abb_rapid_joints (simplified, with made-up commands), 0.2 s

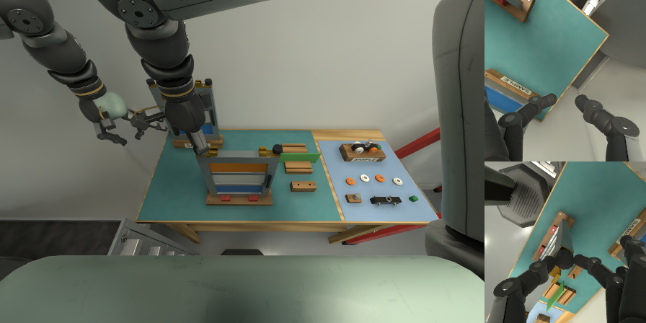R joints 131 -4 -98 96 -73 38 158, 397 118 332, 1 1 -100, 81 59 2, 23, tips 0 -22 145, 23 78 145, 0 19 147, -23 78 145. L joints 145 53 -135 114 -80 28 81, 464 340 289, 0 -1 -100, -50 87 -1, 23, tips 0 22 144, 23 -100 131, 0 -19 145, -23 -102 130. Torso joints 715. Base. Head 0 55. Camera 127 2 648, 57 0 -82, 0 -100 0
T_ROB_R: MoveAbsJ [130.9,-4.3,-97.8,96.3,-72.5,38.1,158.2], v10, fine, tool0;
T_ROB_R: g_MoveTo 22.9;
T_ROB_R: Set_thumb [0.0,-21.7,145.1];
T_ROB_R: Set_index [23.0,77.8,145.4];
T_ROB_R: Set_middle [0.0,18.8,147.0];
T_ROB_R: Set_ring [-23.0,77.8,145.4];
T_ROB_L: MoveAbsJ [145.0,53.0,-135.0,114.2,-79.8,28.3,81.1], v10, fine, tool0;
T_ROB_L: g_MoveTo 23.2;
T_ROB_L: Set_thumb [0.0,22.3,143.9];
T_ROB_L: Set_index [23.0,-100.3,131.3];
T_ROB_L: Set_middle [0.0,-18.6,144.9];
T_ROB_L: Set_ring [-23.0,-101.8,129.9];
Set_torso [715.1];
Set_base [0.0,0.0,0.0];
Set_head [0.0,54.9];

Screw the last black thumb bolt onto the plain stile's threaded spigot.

T_ROB_R: MoveAbsJ [130.9,-4.3,-97.8,96.4,-72.6,38.2,158.2], v10, fine, tool0;
T_ROB_R: g_MoveTo 26.3;
T_ROB_R: Set_thumb [0.0,-23.7,145.1];
T_ROB_R: Set_index [23.0,77.7,145.4];
T_ROB_R: Set_middle [0.0,21.8,147.0];
T_ROB_R: Set_ring [-23.0,77.7,145.4];
T_ROB_L: g_MoveTo 29.9;
T_ROB_L: Set_thumb [0.0,25.1,144.7];
T_ROB_L: Set_index [23.0,-102.7,128.7];
T_ROB_L: Set_middle [0.0,-22.9,146.4];
T_ROB_L: Set_ring [-23.0,-102.8,128.9];
Set_base [0.1,0.0,0.0];
